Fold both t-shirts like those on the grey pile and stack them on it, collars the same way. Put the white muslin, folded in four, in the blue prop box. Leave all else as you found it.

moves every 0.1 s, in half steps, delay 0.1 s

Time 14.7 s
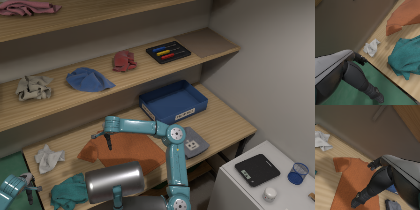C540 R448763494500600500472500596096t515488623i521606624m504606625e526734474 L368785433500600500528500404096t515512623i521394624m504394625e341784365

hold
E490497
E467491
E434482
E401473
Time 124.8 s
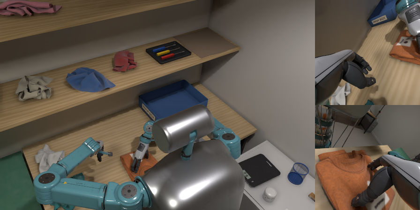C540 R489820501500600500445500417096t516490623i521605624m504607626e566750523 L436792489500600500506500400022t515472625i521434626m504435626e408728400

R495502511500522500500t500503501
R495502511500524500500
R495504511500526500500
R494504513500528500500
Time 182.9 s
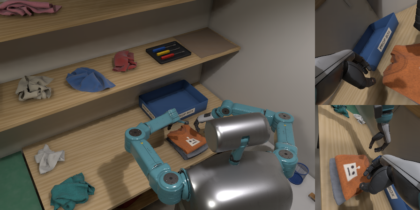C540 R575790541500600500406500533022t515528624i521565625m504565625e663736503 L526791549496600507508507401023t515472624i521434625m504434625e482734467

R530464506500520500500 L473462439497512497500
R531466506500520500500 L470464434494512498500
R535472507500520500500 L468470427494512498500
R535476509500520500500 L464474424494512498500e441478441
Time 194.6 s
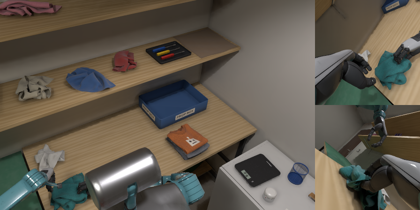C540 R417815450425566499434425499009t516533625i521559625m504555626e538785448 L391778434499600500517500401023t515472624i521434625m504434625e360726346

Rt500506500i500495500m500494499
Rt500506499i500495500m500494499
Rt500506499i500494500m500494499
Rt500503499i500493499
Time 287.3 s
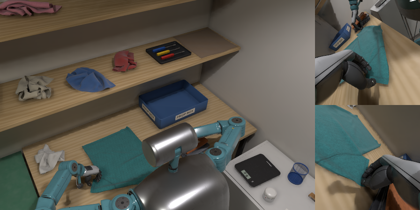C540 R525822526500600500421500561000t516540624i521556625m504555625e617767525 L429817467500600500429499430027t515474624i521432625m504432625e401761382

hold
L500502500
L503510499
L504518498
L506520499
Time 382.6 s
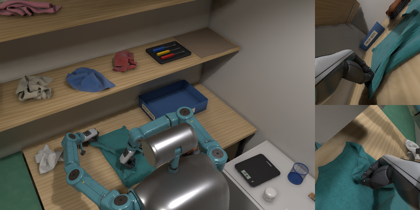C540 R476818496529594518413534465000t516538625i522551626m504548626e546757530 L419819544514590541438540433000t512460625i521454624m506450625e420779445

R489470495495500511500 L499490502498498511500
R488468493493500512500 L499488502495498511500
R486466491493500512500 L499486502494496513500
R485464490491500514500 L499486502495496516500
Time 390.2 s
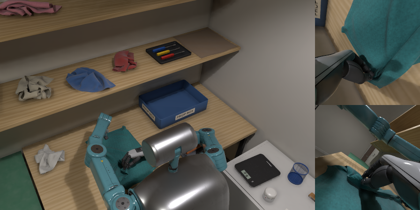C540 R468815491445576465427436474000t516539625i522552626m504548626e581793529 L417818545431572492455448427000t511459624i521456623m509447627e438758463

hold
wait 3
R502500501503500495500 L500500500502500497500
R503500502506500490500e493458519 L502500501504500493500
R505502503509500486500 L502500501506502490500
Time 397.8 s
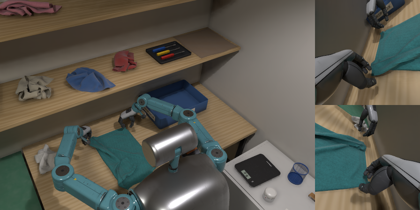C540 R464810565501600499400501501027t515526624i521567625m504568625e550762532 L408809531494599509477507403027t516474625i521432625m504432625e409759433

hold
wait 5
L500500500504506500500
L497502501510512499500
L494502498513514499500
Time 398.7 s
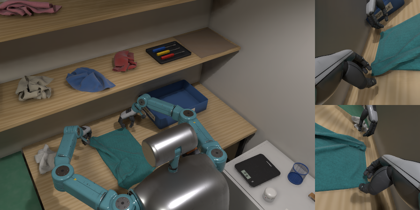C540 R464810565501600499400501501027t515526624i521567625m504568625e550762532 L409809532495599510475509404027t516474625i521432625m504432625e409759433

L494502498514516500500
L494504501517518499500
L493506503517520499500
L493510503517520499500
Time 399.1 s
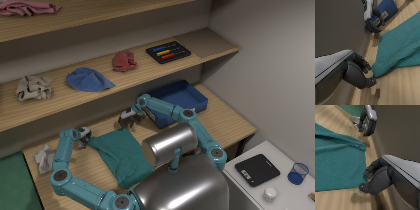C540 R464810565500600499400500501027t515526624i521567625m504568625e550762532 L408809532497598521464519409027t516474625i521432625m504432625e407764430

L496510502518520497500
L495512504520522498500
L494512506520522498500
L496514507519522500500
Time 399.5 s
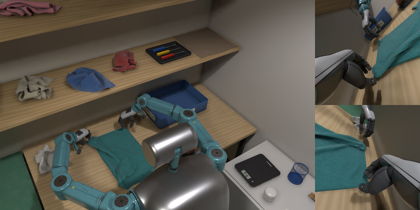C540 R464810565501600499400501501027t515526624i521567625m504568625e550762532 L407811533502594535451531419027t516474625i521432625m504432625e408772430

L498514506519520500500
L497516508515516498500
L496516510512510496500
L501520510508506495500
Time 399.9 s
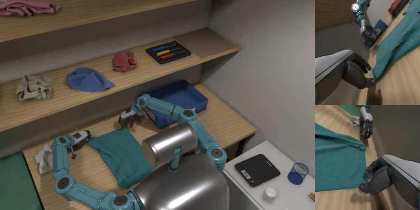C540 R464810565501600499400501501027t515526624i521567625m504568625e550762532 L406814535509588546440542432027t516474625i521432625m504432625e411778433

L504522512504502493500
L507522511503502495500
L505518510502502497500
L503510507501500498500
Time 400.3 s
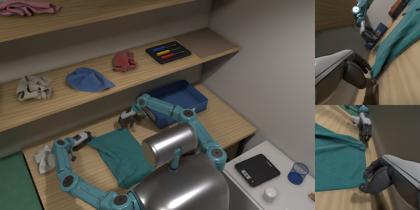C540 R464810565501600499400501501027t515526624i521567625m504568625e550762532 L407818537514586549440547436027t516474625i521432625m504432625e415781438

hold
L500502500
Lt499500499
hold
hold
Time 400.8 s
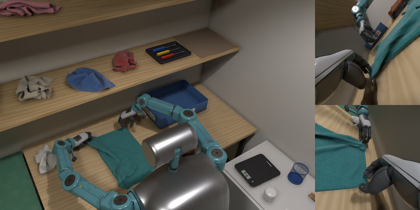C540 R464810565501600499400501501027t515526624i521567625m504568625e550762532 L407819538515585550440548436026t515474624i521432625m504432625e416781439

L503500502
L507500504501500498500
L508502505
L508502505
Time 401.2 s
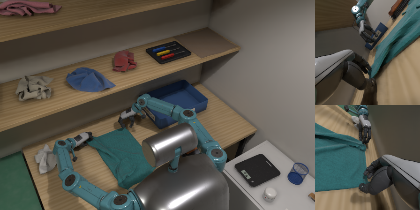C540 R464810565501600499400501501027t515526624i521567625m504568625e550762532 L408819539516585550441549436027t515474624i521432625m504432625e417782440

L508504505t501500501
L508504505
Lt501501501
hold
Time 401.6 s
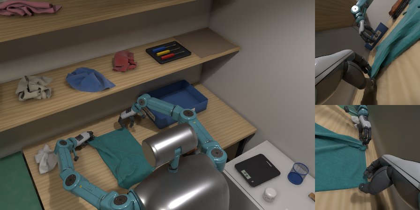C540 R464810565501600499400501501027t515526624i521567625m504568625e550762532 L410819540516585550441549436026t514473624i521432625m504432625e417782440

hold
Lt501495500i500505500m500505500
hold
Lt501495500i500506500m500506500
L500502500t500496500i500506500m500506500
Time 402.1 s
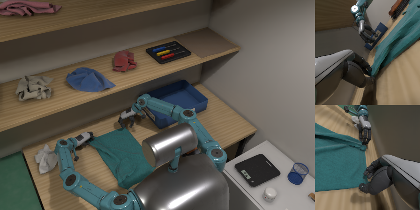C540 R464810565501600499400501501027t515526624i521567625m504568625e550762532 L410820540516585550441549436017t515468624i521436626m504436625e417782440

Lt500496500i500506500m500506500
Lt500496500i500506500m500506500
Lt500496500i500506500m500506500
Lt500496500i500506500m500506500
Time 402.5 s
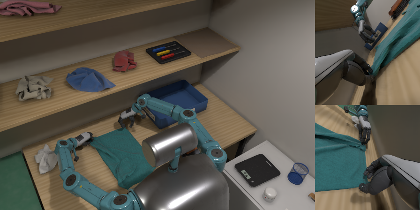C540 R464810565501600499400501501027t515526624i521567625m504568625e550762532 L410820540516585550441549436005t515464624i521444626m504444626e417782440

Lt500495500i500507499m500506499
Lt500495500i500507499m500506500
Lt500494500m500505500
Lt500492499i499506498
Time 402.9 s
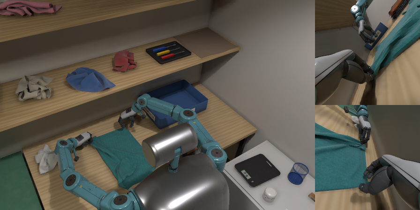C540 R464810565501600499400501501027t515526624i521567625m504568625e550762532 L410820540516585550441549436000t515462625i522448626m504451626e417782440

Lt501489496i499508497m500503498
Lt503476490i497517493m501507496
Lt505464482i496524488m501510494
Lt506463480i495524487m501511493
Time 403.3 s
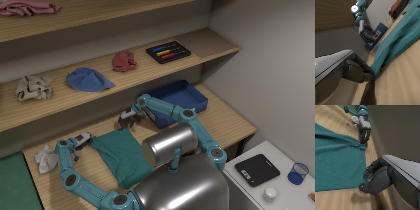C540 R464810565501600499400501501027t515526624i521567625m504568625e550762532 L410820540516585550441549436000t513458625i524452625m504453625e417782440

Lt505468483i496518490
L500502500t506470483
L502504501
L503504499i497518489
hold
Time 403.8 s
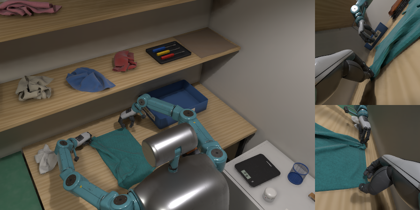C540 R464810565501600499400501501027t515526624i521567625m504568625e550762532 L410820540516585550441549436000t513453623i521456623m505451626e417782440

L500502500
L500504500i497517490
hold
L500502500
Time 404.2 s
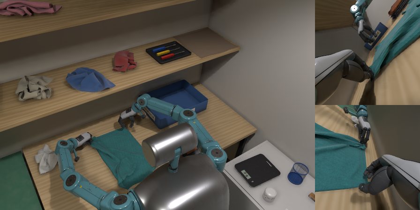C540 R464810565501600499400501501027t515526624i521567625m504568625e550762532 L410821540516585550441549436000t513452623i521457623m505451626e417783440

hold
hold
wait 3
L500492500497498505500
L499484502493498512500
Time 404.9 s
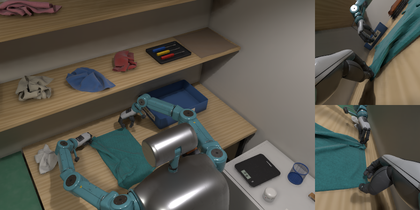C540 R464810565501600499400501501027t515526624i521567625m504568625e550762532 L410821540515585550441548436000t513452623i521457623m505451626e418783440

R500498500 L499480502490498515500e484470492
L499480502488496516500
L501480503488496516500
L502480504488496519500
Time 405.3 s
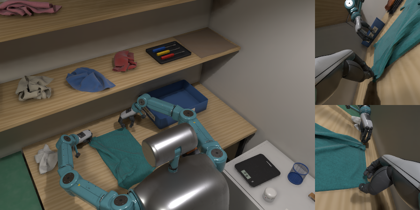C540 R464810565501600499400501501027t515526624i521567625m504568625e550762532 L410817540504590543437536431000t513452623i521457623m505451626e414778438

L506480506487496520500
L509482508486496522500t503498500i500497501m500501499
L516484512486496522500
L519484515486494522500t503497499m500501498
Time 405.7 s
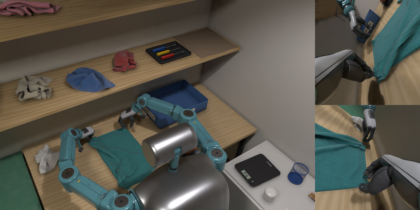C540 R464810565501600499400501501027t515526624i521567625m504568625e550762532 L410813541489593534435520426000t512453623i521454624m504449626e413771439

L521488516485494524500t502497498m500502498
L521494516485496524500i501500500
L521500516486496522500t502499499i501499501m499502499
L523506517486494522500t501502500i501497502m499501500
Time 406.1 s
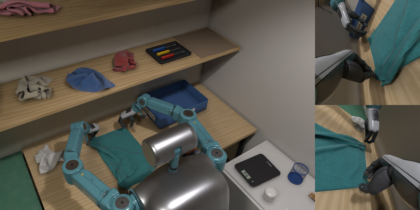C540 R464810565501600499400501501027t515526624i521567625m504568625e550762532 L414811544472593524436500423000t512452622i522454624m504448626e416763444

L523510517486494522500i501497501
L523512517488496523500t500504500i501496501m500500501e536478537
L521514516489496521500t500503500
L519514512488496519500i502495502m500500499
